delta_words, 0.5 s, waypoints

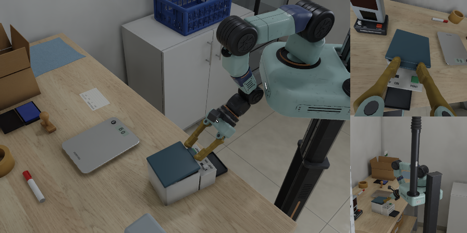R 61 670 581, -67 65 -37, -48 0 88, 39. Camera 796, 0 68 73, 100 -1 0

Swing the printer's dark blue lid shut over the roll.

R down 16 near 2 tipaway 1 tipright 2 close 8
